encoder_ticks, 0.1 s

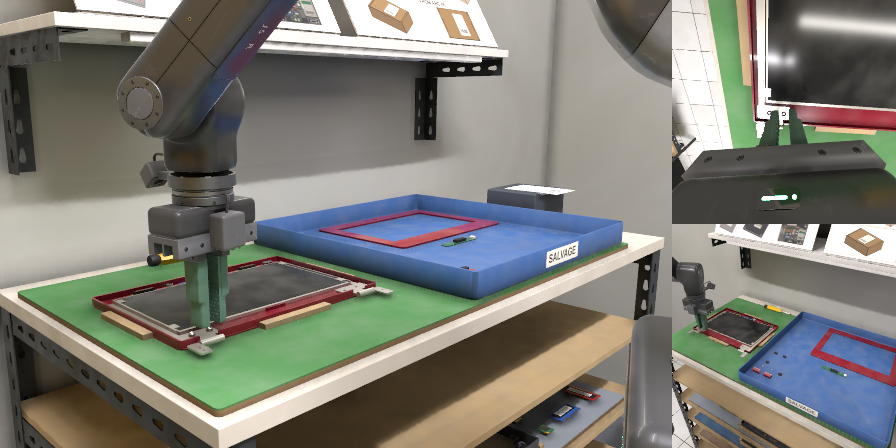R joints -6 51 84 0 44 17, 585 -9 835, 0 0 -100, -19 -98 0, 13. Torso joints 462. Base. Camera 179 532 1064, 42 -89 -20, -91 -42 0
1978,2629,3009,2046,2553,2244,13,462,0,0,2048

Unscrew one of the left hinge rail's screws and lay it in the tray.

1979,2635,3009,2047,2548,2528,13,462,0,0,2048
